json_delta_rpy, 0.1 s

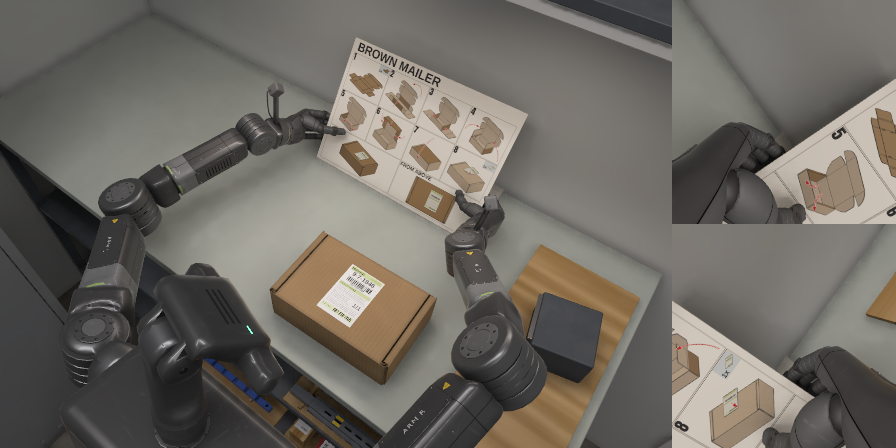R 789 -46 937, 60 76 -25, 68 -65 -35, 38, tips 15 20 124, 21 73 126, 4 73 125, -12 73 121, -27 76 109. L 784 312 937, 61 -75 -25, -67 -66 35, 38, tips 15 -20 125, 21 -73 125, 4 -73 125, -12 -74 122, -28 -76 109. Base. Camera 0 -286 1832, 49 37 -79, 62 -79 1

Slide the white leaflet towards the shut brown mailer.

{"right": {"position": {"x": -6.4, "y": 0.6, "z": -0.1}, "rotation": {"roll": 0.0, "pitch": 0.0, "yaw": 0.3}}, "left": {"position": {"x": -7.7, "y": 0.0, "z": 0.2}, "rotation": {"roll": 0.0, "pitch": 0.0, "yaw": 0.2}, "grip": 0.39}}
